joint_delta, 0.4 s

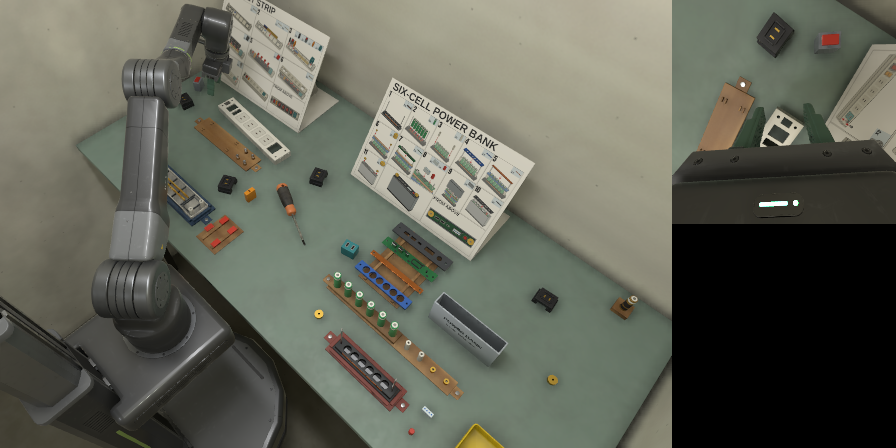R joints -42 72 23 15 83 -83, 624 505 910, -15 21 -97, 84 55 -1, 48. Torso joints 471. Base. Camera 36 -580 1944, 39 38 -84, 70 -72 1

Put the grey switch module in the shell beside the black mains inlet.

R506514491509488507500 B500500500
